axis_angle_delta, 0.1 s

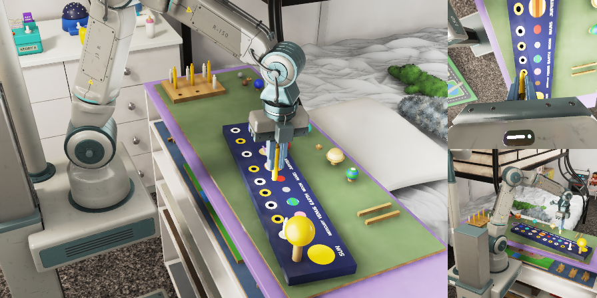R 389 -292 168, -1 1 -100, 98 -20 -1, 11. Base. Camera -49 -999 754, 34 76 -56, 91 -42 -1

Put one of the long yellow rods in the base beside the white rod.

position: -0.4 -3.0 -2.4; rotation: -0.92 -0.37 -0.15 0.3; gripper: 0.0
base: 0.0 0.0 0.0
